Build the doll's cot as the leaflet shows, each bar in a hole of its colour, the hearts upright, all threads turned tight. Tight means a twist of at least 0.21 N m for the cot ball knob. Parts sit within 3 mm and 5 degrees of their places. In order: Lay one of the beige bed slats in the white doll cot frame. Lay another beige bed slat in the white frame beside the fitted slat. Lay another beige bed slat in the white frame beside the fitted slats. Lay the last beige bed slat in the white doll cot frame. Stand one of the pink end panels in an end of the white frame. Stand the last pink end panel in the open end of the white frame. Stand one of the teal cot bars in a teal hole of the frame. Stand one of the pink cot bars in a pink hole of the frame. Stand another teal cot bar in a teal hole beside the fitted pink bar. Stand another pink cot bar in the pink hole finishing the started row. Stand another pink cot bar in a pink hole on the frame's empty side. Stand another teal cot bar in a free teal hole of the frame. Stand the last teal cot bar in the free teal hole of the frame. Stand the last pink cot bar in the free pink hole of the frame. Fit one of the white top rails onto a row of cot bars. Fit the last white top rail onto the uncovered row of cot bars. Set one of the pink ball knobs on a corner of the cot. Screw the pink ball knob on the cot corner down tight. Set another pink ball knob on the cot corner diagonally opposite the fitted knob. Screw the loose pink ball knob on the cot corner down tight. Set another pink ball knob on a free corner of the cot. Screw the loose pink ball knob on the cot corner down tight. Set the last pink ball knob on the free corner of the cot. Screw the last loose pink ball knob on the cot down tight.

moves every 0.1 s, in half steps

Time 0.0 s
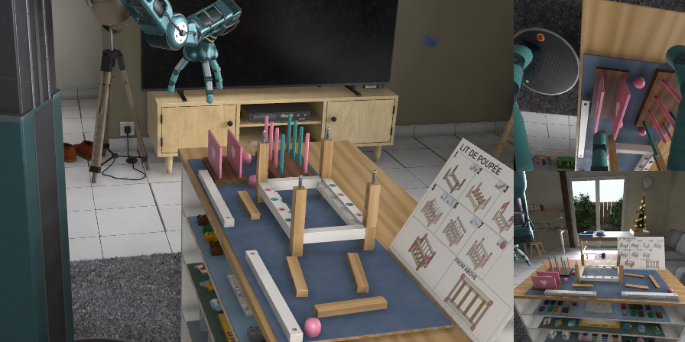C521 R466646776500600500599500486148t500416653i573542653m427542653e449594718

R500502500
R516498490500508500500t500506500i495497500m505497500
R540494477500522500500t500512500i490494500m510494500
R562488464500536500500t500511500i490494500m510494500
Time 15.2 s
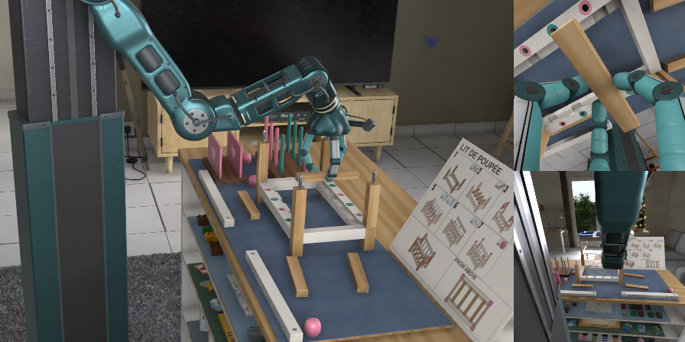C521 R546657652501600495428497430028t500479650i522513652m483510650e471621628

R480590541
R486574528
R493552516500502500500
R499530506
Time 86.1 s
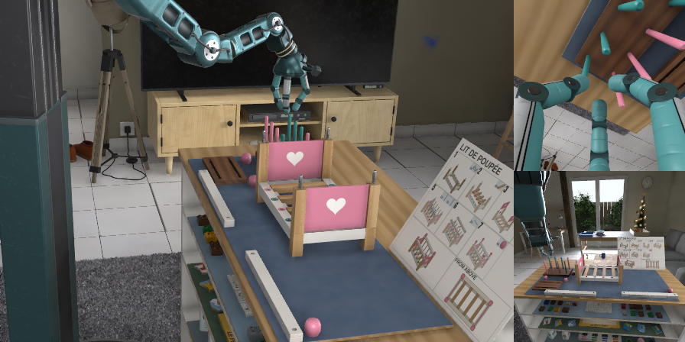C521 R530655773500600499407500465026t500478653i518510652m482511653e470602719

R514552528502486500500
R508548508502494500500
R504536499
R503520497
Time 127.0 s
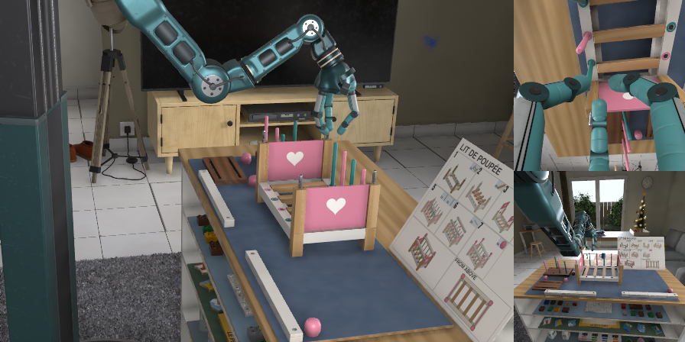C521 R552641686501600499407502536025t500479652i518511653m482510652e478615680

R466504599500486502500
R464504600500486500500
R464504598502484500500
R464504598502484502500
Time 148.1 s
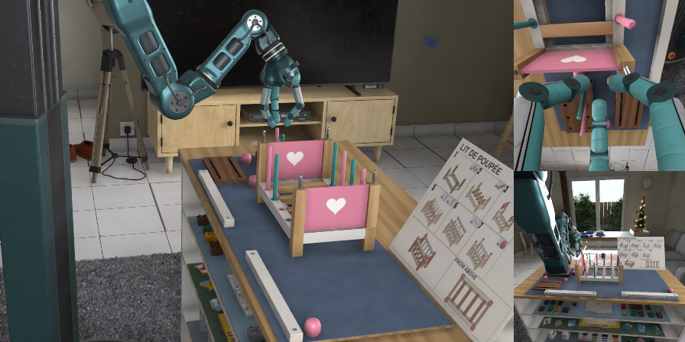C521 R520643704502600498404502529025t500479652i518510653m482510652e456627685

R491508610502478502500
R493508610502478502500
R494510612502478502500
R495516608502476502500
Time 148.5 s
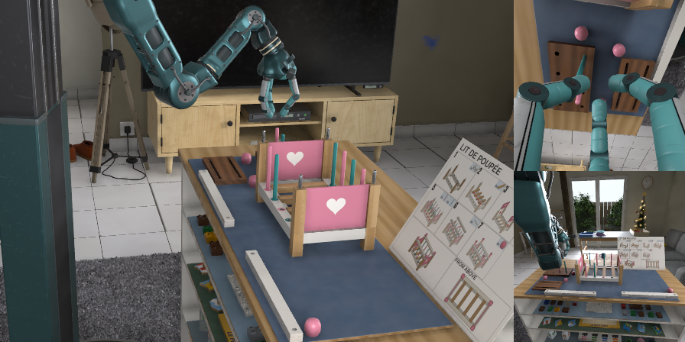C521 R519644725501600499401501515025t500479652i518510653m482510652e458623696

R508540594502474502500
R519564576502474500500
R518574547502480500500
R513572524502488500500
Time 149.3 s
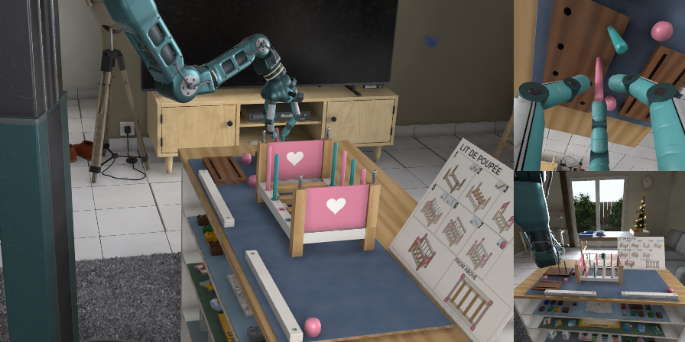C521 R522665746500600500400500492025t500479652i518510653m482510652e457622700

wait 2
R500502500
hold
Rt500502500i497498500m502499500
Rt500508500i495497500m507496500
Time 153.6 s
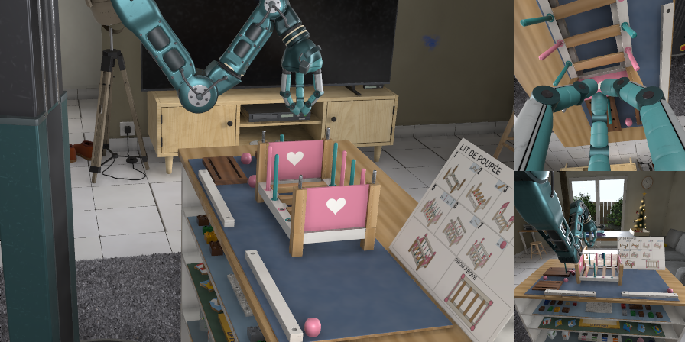C521 R531629676503600501414502550005t500489652i509505652m491505653e471621678

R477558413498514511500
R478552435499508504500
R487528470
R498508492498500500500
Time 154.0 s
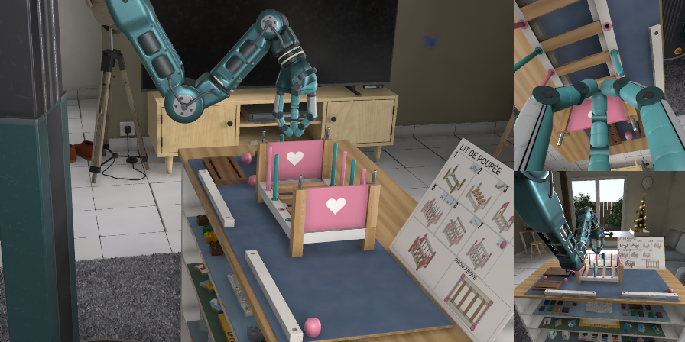C521 R528637665500600500416500555005t500489652i509505652m491505653e464625671

R500502502
hold
R500504508t500496500i504502500m496502500
R497510535500496500500t500491500i509505500m492505500
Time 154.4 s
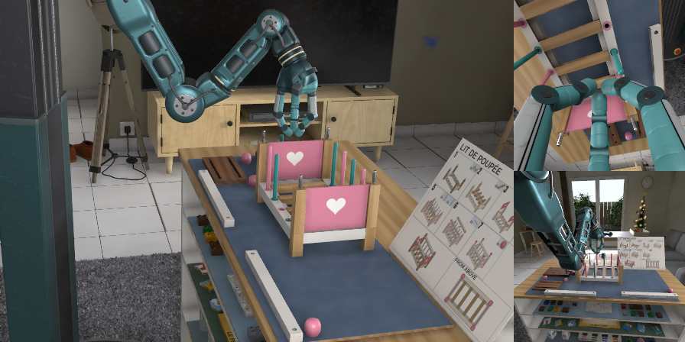C521 R528637666500600500416500555009t500487652i511506652m489506653e465625672

R496516566500490500500t500491500m492505500
R495522591500488500500t500494500
R494524606500486500500
R495526610500484500500
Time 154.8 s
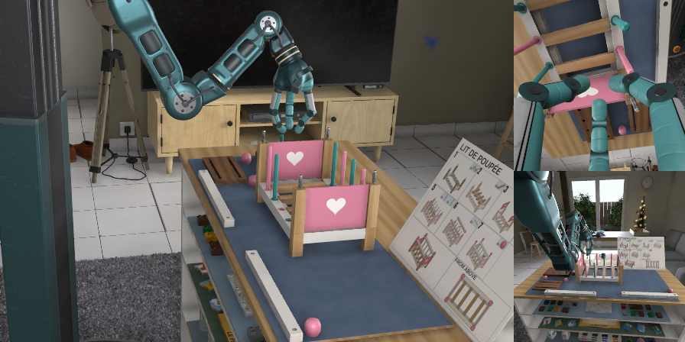C521 R527641683500600499412500547025t500479652i518510652m482510653e462625679

R495526608502484500500
R495526608502484500500
R493526608502484500500
R493526608502486500500
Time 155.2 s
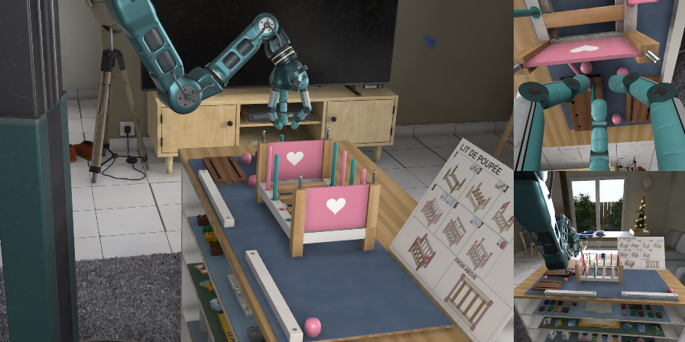C521 R525646707500600500407500536025t500479652i518510652m482510653e460625687

R494528606500486500500
R500534602500486500500
R501546590502490500500
R504558556
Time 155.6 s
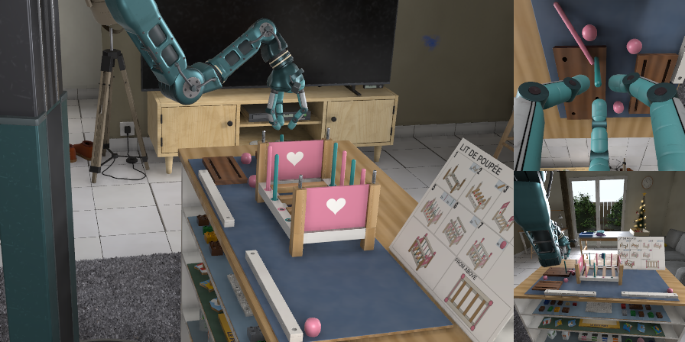C521 R525655731499600499404500527025t500479652i518510652m482510653e460622696

R506564525
R504554507
R500540502
R500524498
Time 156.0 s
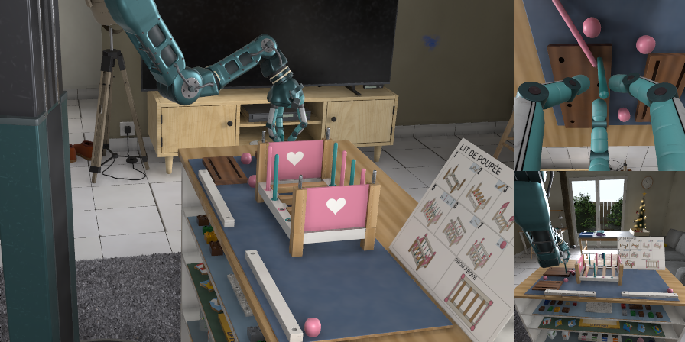C521 R525665733499600500404500527025t500479652i518510652m482510653e459622697

R500512498
hold
hold
R500502498500498500500
R497502497
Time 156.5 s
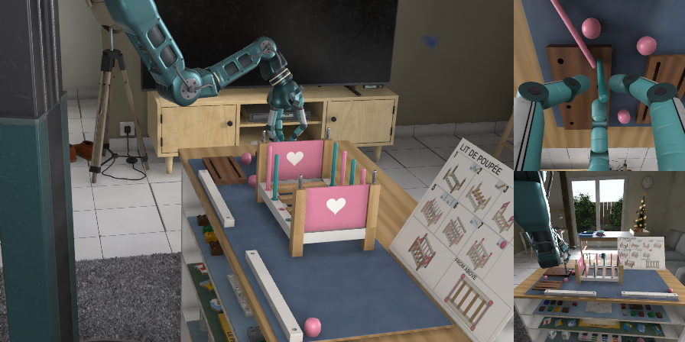C521 R525666733500600500404500526025t500479652i518510652m482510653e459623696

R497502497
hold
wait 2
Rt500505500i495497500m505497500
Rt500510500i491495500
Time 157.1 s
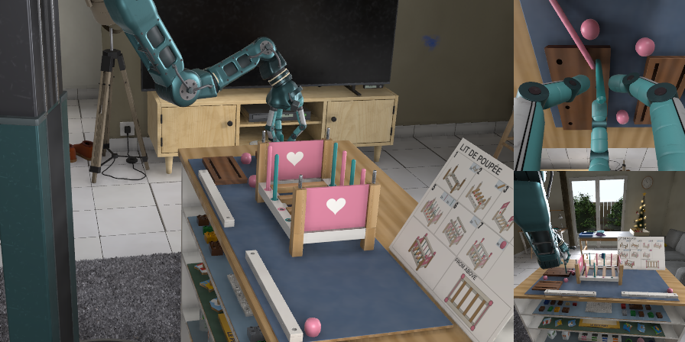C521 R525666732500600500403500526025t500479652i518510652m482510653e458623696

Rt500505500i496497500m505497500
Rt500505500i495497500m505497500
Rt500502499i497498498m504498498
Rt500506498i492496496m507496496
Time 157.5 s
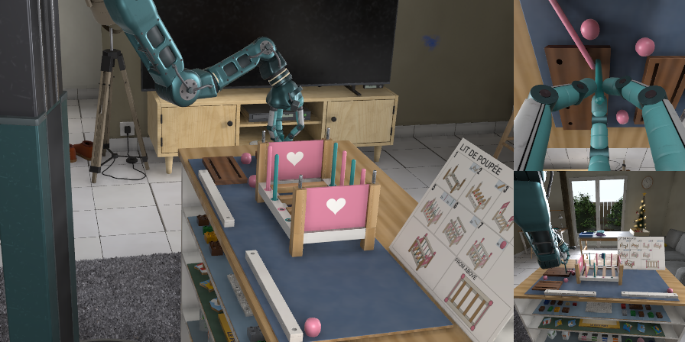C521 R525666732500600500403500526009t500488652i511506653m489507653e458623696

Rt500501500i498499499m502499499
Rt500504499i495497498m506497498
Rt500507496i490494495m510494495
Rt500509495i488493493m512493493
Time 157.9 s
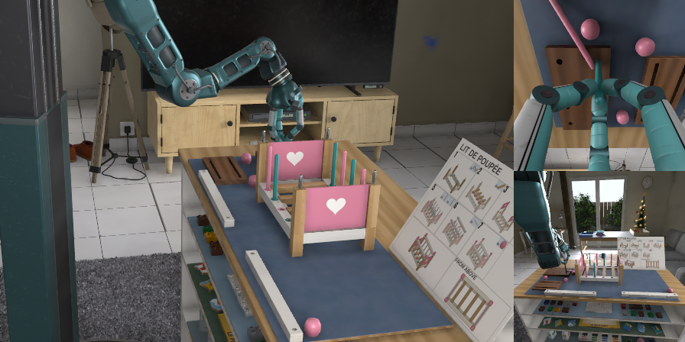C521 R525666732500600500403500526006t500489652i509505652m490506652e458623696

R500494500
R500480500
R500470500
R500470500
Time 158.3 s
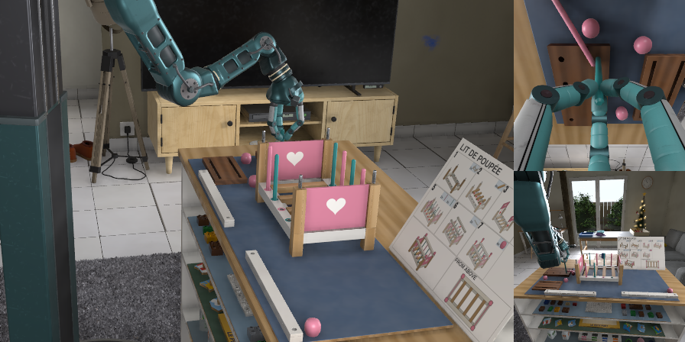C521 R525662732500600500403500526005t500489652i509505652m490506652e459622696

R500480500
R500490500
hold
R500500500
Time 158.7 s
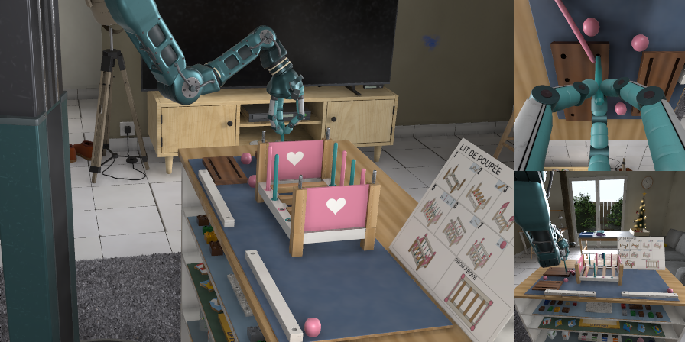C521 R525658732500600500403500526005t500489652i509505652m490506652e459622697

hold
hold
hold
R501480485
R503454469
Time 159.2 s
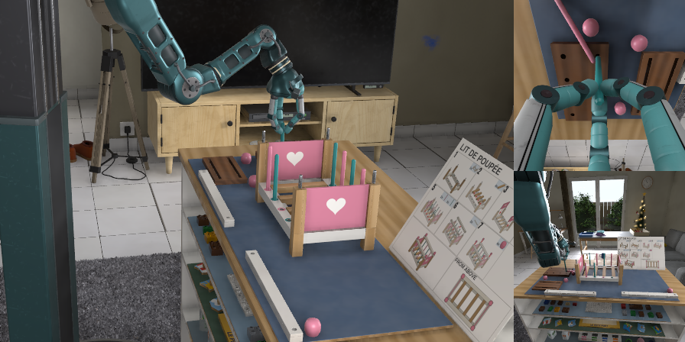C521 R525656731500600500403500526005t500489652i509505652m490506652e460622697

R504430452501500496500
R502416444503500493500
R501412438504500491500
R501412438506502489500
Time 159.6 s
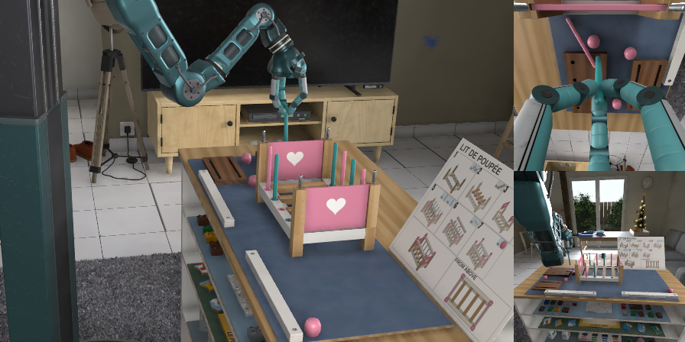C521 R526641722504600502404503526005t500489652i509505652m490506652e462622693

R502420434505506487500
R502430426505510487500
R501454412505522487500
R499478400506534489500
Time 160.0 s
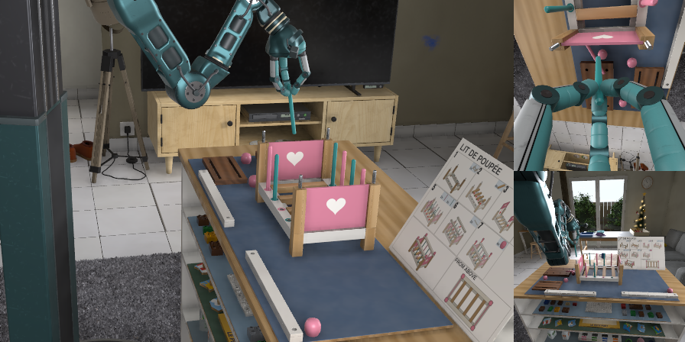C521 R526623703516599506407513535005t500489652i509505652m490506652e464622688

R497506394503544495500
R500526396502546500500
R501538400501542506500
R501544400500538510500
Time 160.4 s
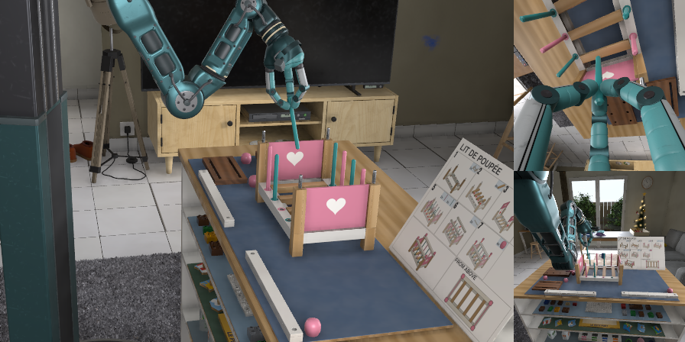C521 R526627680518598503424512563005t500489652i509505652m490506652e462625679

R503546401499530513500
R503548401497524515500
R503550403498518517500
R503552403499514516500
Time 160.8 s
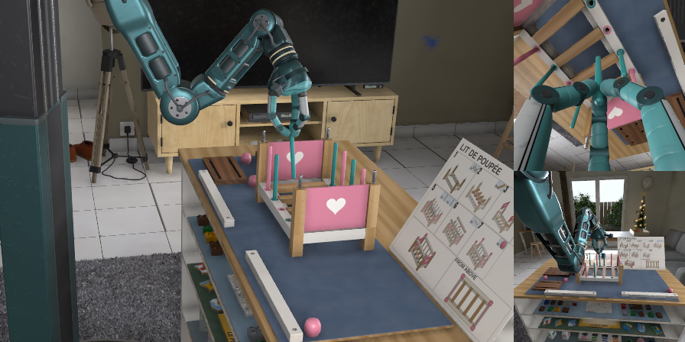C521 R526637659507600500436505577005t500489652i509505652m490506652e462626670

R504550405501512514500
R503548411501510512500
R501544438500508508500
R501536467
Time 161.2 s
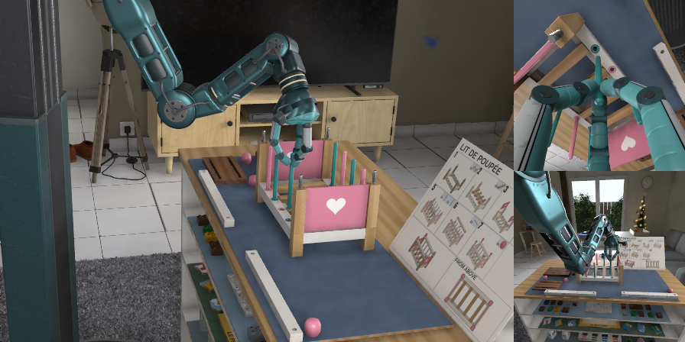C521 R526647641498600501442498582005t500489652i509505652m490506652e462626663

R499524488
R499512496
hold
hold
